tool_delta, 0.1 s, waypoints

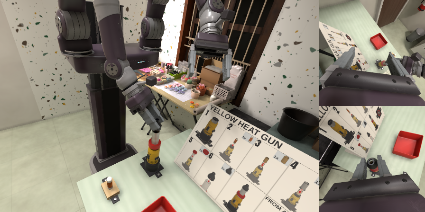R 26 330 430, 64 73 -25, -36 0 -93, 33. L 164 146 450, -4 71 -71, -100 0 5, 94. Base. Camera 1363, 5 52 85, 99 -10 0

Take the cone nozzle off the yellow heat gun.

R516503469500500500490 L500501499501500500500 B500500500
